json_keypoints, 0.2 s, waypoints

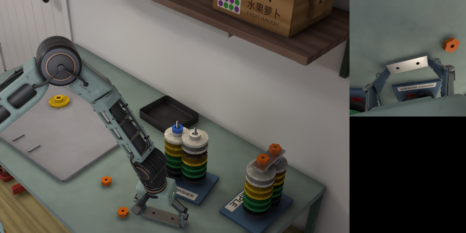R 518 -206 13, 25 11 -96, -40 91 0, 115. Base. Camera -165 -939 1116, 57 57 -59, 71 -70 0
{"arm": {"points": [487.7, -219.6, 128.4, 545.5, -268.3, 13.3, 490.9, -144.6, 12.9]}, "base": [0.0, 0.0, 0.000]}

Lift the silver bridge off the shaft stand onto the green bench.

{"arm": {"points": [486.7, -217.6, 127.4, 543.0, -263.3, 12.9, 491.9, -148.2, 11.2]}, "base": [0.0, -0.1, 0.000]}
